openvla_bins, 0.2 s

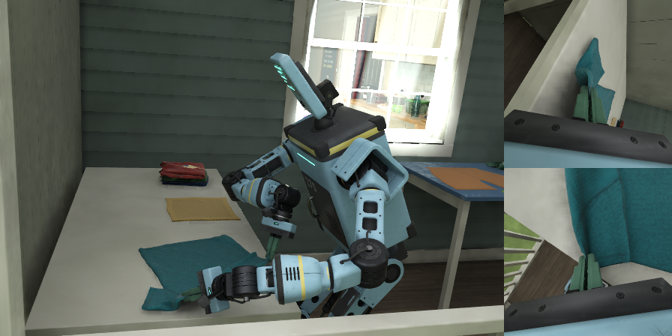R 61 294 1579, -28 95 -13, -85 -19 48, 2. L -175 349 1278, -76 32 56, -24 -95 21, 3. Base. Camera 1514, 8 -96 -26

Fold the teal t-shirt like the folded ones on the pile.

134 129 124 128 133 129 0 126 128 126 128 130 128 6 128 128 128
